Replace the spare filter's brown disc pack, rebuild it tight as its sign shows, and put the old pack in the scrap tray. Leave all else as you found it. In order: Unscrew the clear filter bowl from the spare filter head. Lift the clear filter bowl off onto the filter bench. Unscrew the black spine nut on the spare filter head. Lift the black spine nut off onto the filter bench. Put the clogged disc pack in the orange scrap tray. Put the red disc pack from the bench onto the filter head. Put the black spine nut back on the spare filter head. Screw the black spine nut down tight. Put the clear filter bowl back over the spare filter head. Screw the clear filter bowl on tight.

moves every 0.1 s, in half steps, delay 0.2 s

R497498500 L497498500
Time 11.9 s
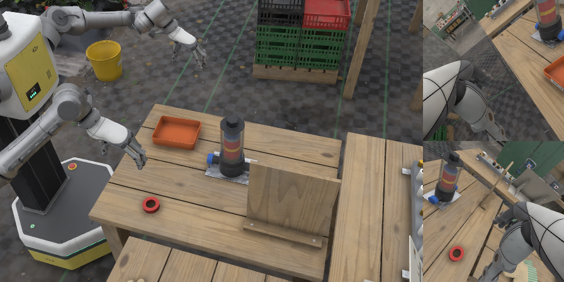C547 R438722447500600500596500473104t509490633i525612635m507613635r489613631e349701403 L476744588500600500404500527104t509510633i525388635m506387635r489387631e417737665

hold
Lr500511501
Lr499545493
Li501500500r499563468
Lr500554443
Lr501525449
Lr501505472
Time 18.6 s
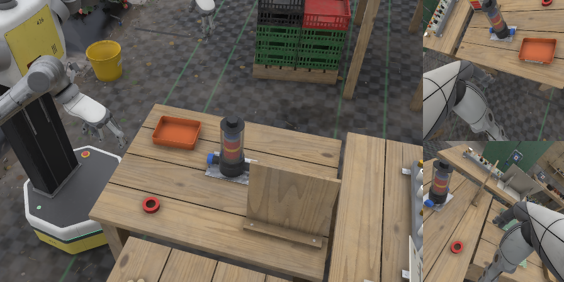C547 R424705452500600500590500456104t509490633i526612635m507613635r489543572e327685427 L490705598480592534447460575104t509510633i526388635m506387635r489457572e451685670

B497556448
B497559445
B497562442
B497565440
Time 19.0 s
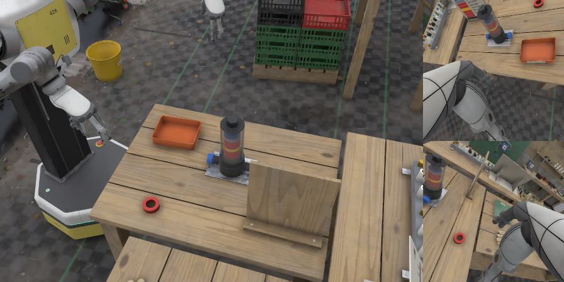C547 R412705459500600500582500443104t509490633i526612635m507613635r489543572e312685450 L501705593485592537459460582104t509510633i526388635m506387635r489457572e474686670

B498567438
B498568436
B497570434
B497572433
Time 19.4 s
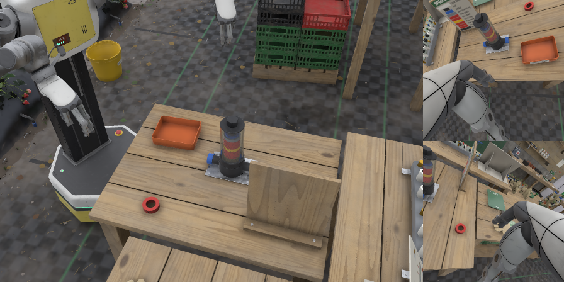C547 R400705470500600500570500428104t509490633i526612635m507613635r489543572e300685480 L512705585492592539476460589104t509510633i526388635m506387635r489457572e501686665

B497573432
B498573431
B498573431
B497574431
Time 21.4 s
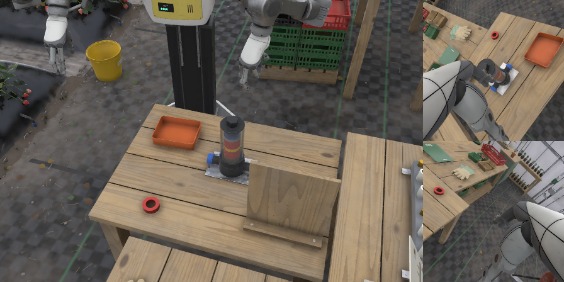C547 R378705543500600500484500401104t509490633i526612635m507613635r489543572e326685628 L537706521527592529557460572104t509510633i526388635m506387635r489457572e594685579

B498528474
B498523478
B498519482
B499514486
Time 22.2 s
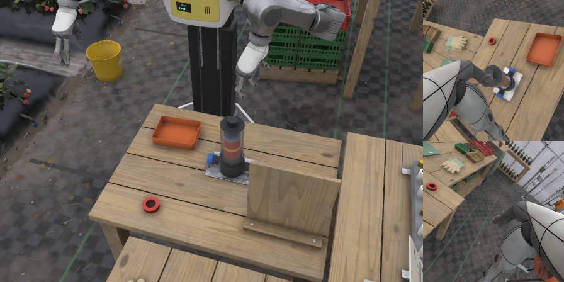C547 R380705554500600500471500404104t509490633i526612635m507613635r489543572e338685643 L535706511530592526566460564104t509510633i526388635m506387635r489457572e599686564

hold
hold
hold
hold
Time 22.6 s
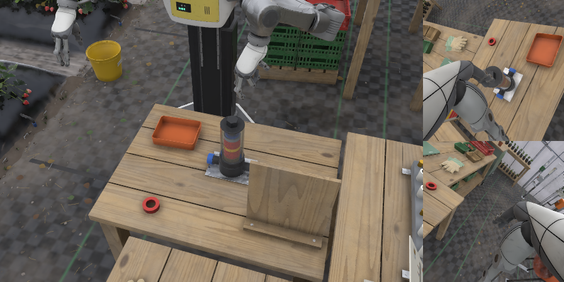C547 R380705554500600500471500404104t509490633i526612635m507613635r489543572e337685643 L535705511530592525566460564104t509510633i526388635m506387635r489457572e599685564

hold
hold
B501503500
B504511500
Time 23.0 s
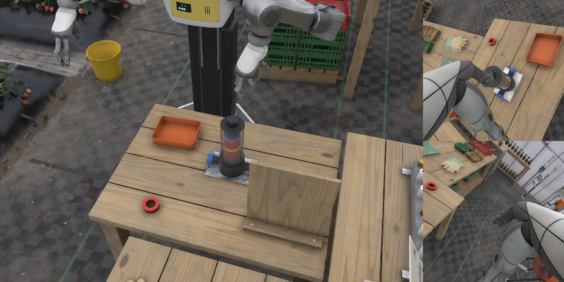C547 R380705554500600500471500404104t509490633i526612635m507613635r489543572e338685643 L535706511530592525566460564104t509510633i526388635m506387635r489457572e599685564

B508520500
B512529500
B515538500
B518546500
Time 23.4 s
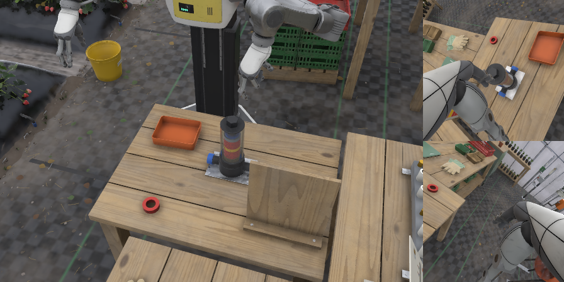C547 R386705549500600500471500404104t509490633i526612635m507613635r489543572e344685637 L541705506531592525566460564104t509510633i526388635m506387635r489457572e606686559

B520552501
B522556501
B524559500
B525561500
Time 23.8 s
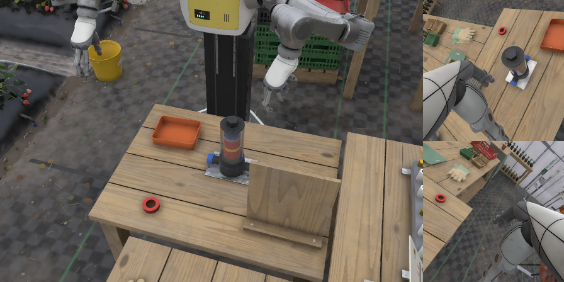C547 R406705533500600500471500404104t509490633i526612635m507613635r489543572e363685622 L561705491530592525566460564104t509510633i526388635m506387635r489457572e625686544

B524562501
B524561501
B523557500
B521554500
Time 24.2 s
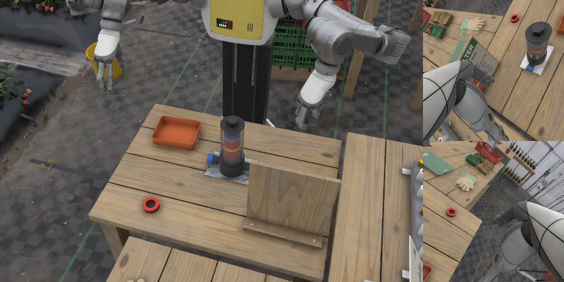C547 R429706515500600500471500404104t509490633i526612635m507613635r489543572e386685604 L584706473530592526566460564104t509510633i526388635m506387635r489457572e648686526

B519548501
B516541501
B513533500
B510525500
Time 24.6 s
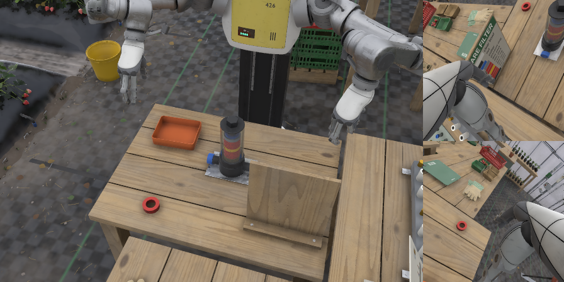C547 R448705500500600500472500404104t509490633i526612635m507613635r489543572e404685590 L603706458530592526566461564104t509510633i526388635m506387635r489457572e666685512

B506515500
B502506500
hold
hold
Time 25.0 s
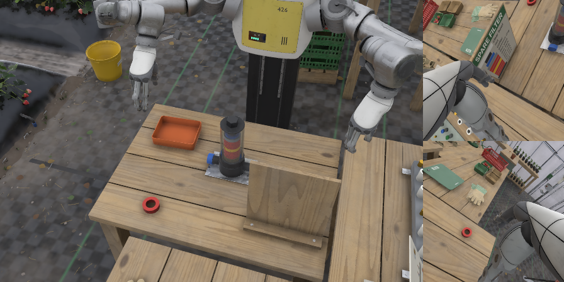C547 R454705495500600500471500404104t509490633i526612635m507613635r489543572e411685585 L609706453530592526566461564104t509510633i526388635m506387635r489457572e672685507

hold
hold
hold
hold
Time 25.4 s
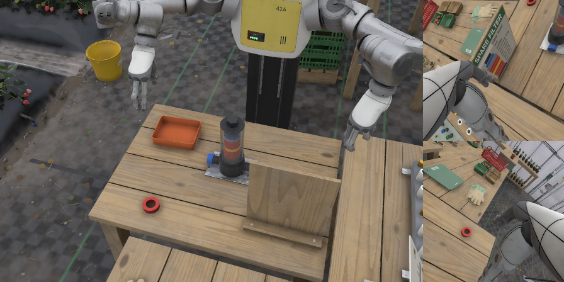C547 R453705496500600500472500404104t509490633i526612635m507613635r489543572e411685585 L608705454530592526565460564104t509510633i526388635m506387635r489457572e672685507

hold
hold
R509486502500510500500
R523476500500522500500
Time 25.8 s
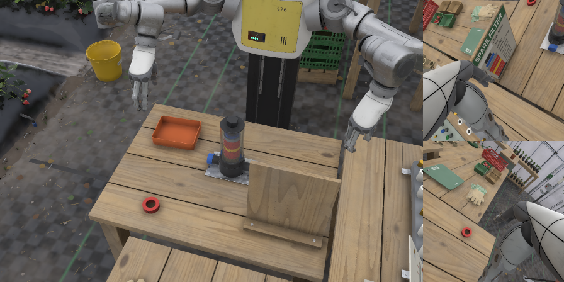C547 R453705496500600500472500404104t509490633i526612635m507613635r489543572e411685585 L609705454530592526565460564104t509510633i526388635m506387635r489457572e672685507

R547480499499530502500
R567492500499534502500e532478431
R575496499500536500500e538458430
R575496499500534500500e544444433
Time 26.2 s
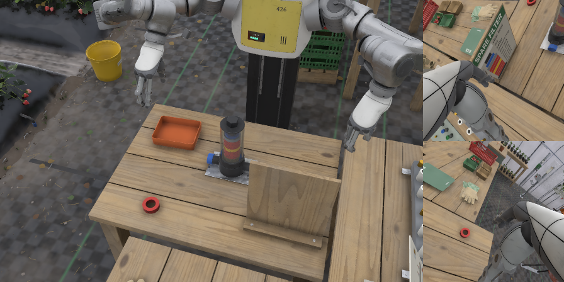C547 R462702495500600500452500412104t509490633i526612635m506613635r489543572e415681575 L609705454530592526565460564104t509510633i526388635m506387635r489457572e672685507

R572498499500534500500e551442433
R572498499500536500500e558444431
R574498501500536500500e565446432
R574498501501534498500e569448437
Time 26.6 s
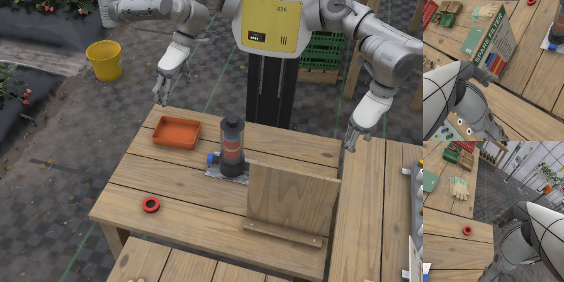C547 R479702494500600499430499429104t509490633i526612635m506613635r489543572e426668560 L609706454530592526565460564104t509510633i526388635m506387635r489457572e672685507

R572498499501534498500e572448443
R571496498500536500500e578450445
R572498499500536500500e584450450
R572498499500534500500e586450457
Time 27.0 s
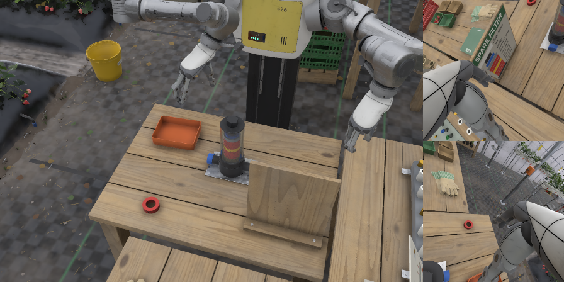C547 R495702493500600500413500450104t509490633i526612635m506613635r489543572e442656547 L609706454530592526566460564104t509510633i526388635m506387635r489457572e672685507

R570500500500534500500e587456462
R566504502500534497500e583466467
R553514501500534497500e572484471
R541526500500536500500e561498472
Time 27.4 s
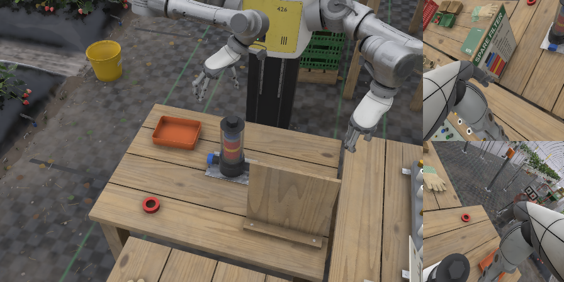C547 R511703493500600500403500475104t509490633i526612635m506613635r489543572e461646539 L609706454530592526566460564104t509510633i526388635m506387635r489457572e672685507

R527544501500534500500e552502477
R514552501498532499500e541500484
R505548504498528499500e530500488
R499536504501520498500e522500492
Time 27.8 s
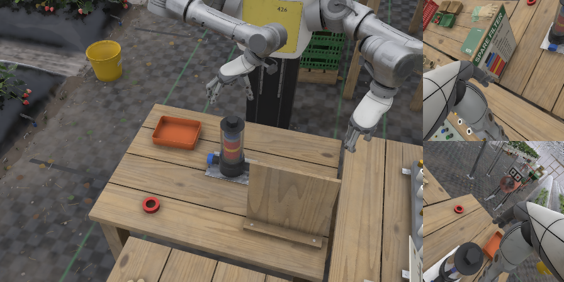C547 R518712492499600500400499502104t509490633i526612635m506613635r489543572e472645534 L609706454530592526566460564104t509510633i526388635m506387635r489457572e672686507

R497520503501510498500e514500496
Re505502497
hold
R499498504
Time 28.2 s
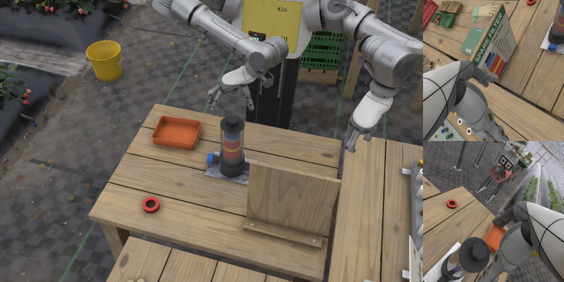C547 R518717492500600500401500511104t509490633i526612635m506613635r489543572e475644533 L609706454530592526566461564104t509510633i526388635m506387635r489457572e672685507

hold
hold
hold
R498496506
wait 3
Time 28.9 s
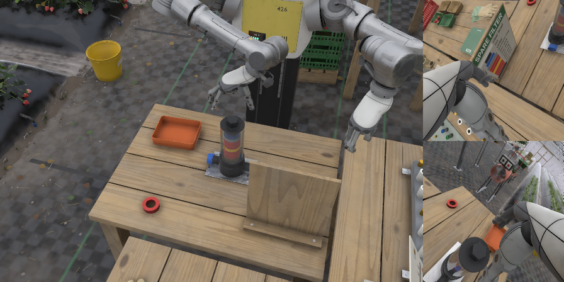C547 R518717493500600500401500511104t509490633i526612635m506613635r489543572e475644534 L609706454530592526566460564104t509510633i526388635m506387635r489457572e672685507

R500524500t501505501i500496501m500497500e514500496
R500552497t501507501i500495501m500495500e528496494
R498568499i500495500m500495500e529506490
R498574499t499500500i500499500m501500500r500500499e517528483
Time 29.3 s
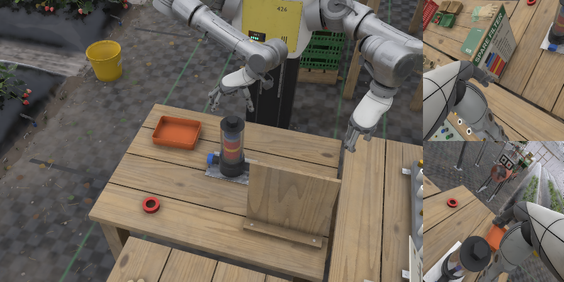C547 R518723492500600500401500511099t509494634i526608636m506610635r489543572e477643533 L609706454530592526566461564104t509510633i526388635m506387635r489457572e672685507

R499564502t500507501i500497500m500496500r500500498
R497546503t500500499i500499500m500498500r500500499
R497524503t500504500i500498500m500497500
Rt500512501i499493501m500493500r500501498
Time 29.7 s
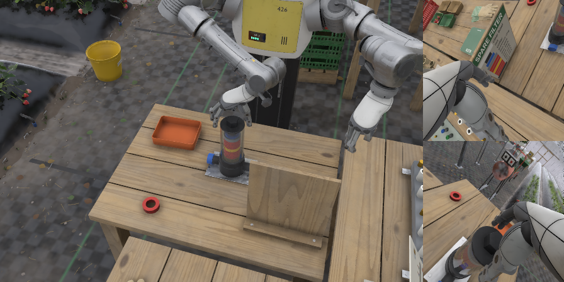C547 R518737492500600500401500511089t510500635i526605636m507606635r489543571e480649530 L609706454530592526566460564104t509510633i526388635m506387635r489457572e672685507

Rt500498500i500501500m500499500r500500501
Rm500501500
Rt499494499i500503499m500498500
Rt500497499i500496499m500493500
